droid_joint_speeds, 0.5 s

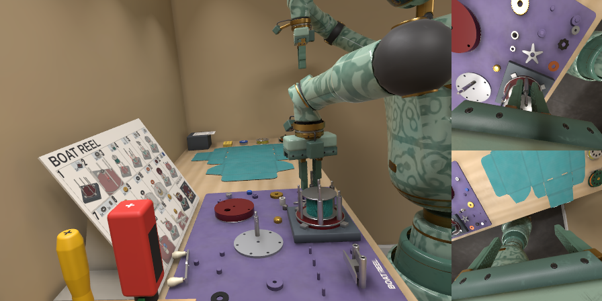R joints 143 52 -97 112 -104 133 -166, 391 -238 371, 0 0 -100, 0 -100 0, 110. L joints 106 55 -106 127 114 -94 27, 403 220 91, 0 0 -100, -96 -28 0, 18. Torso joints 267. Base. Camera 445 907 358, 21 -95 -24, -98 -19 -10

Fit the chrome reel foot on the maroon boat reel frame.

[0.00, 0.00, 0.00, 0.00, 0.00, 0.00, 0.00, 0.00, 0.31, 0.04, 0.07, 0.03, 0.42, -0.21, 0.07, 0.47, 0.000, 0.000, 0.000, 0.000]
